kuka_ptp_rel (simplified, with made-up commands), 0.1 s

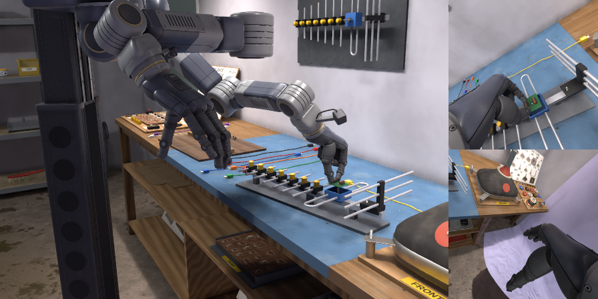R joints 5 89 86 124 -55 -105 -103, 291 -461 264, 0 0 -100, 94 -34 0, 96, tips 15 -12 123, 21 106 124, 4 106 125, -13 107 122, -28 104 102. L joints -28 57 -39 41 -6 -92 96, 580 -79 102, 4 -4 -100, -72 -69 0, 2, tips 15 -36 124, 16 -60 125, 6 -45 63, -10 -43 55, -22 -41 51. Torso joints 581. Base. Camera 412 -1166 452, -9 96 -24, 100 9 -4

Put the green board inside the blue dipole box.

L: PTP_REL {A1 -0.17, A2 -0.20, A3 0.01, A4 -0.60, A5 -0.08, A6 0.64, A7 0.30}
L: GRIP(0.6)
